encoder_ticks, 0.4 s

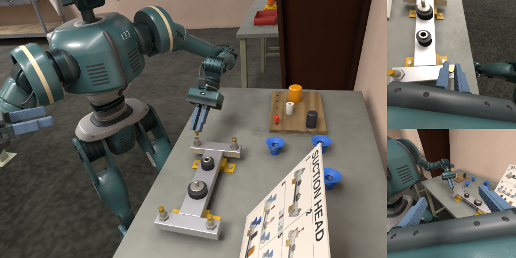R joints 2 51 37 120 -42 91 -52, 304 -275 1186, 11 98 -18, 98 -7 20, 110. L joints 18 55 -28 135 -104 66 -19, 350 113 964, 21 -68 -71, -96 -30 0, 12. Torso joints 418. Base. Camera 984 -350 1500, -67 48 -57, 64 75 -13
2074,2623,2470,3411,1569,3078,1453,110,2258,2669,1730,3585,863,2804,1834,12,418,0,0,2048

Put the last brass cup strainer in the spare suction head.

2074,2623,2470,3411,1569,3078,1453,110,2256,2650,1709,3574,835,2800,1834,8,418,0,0,2048
